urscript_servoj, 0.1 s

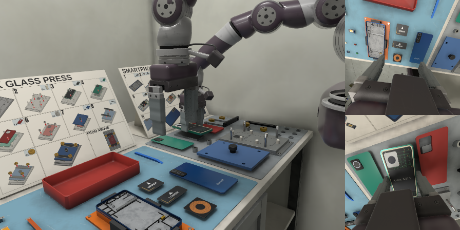R joints -18 60 20 48 -1 49 23, 585 -24 45, 5 0 -100, -9 -100 0, 72. L joints 21 22 2 124 1 31 -21, 371 309 174, 1 0 -100, 2 -100 0, 94. Torso joints 805. Base. Camera 38 686 322, 65 -72 -25, -75 -66 -4
servoj([-0.3097, 1.0480, 0.3458, 0.8329, -0.0202, 0.8628, 0.4092]) # right
rq_move(61) # right
servoj([0.3715, 0.3837, 0.0434, 2.1615, 0.0110, 0.5435, -0.3642]) # left
rq_move(0) # left
set_torso([0.805])
set_base([0.000, 0.000, 0.0000])

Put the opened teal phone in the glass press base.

servoj([-0.3060, 0.8166, 0.4622, 1.0414, -0.0211, 0.7705, 0.3900]) # right
rq_move(77) # right
servoj([0.3717, 0.3821, 0.0437, 2.1634, 0.0112, 0.5420, -0.3645]) # left
set_base([0.000, 0.000, 0.0003])
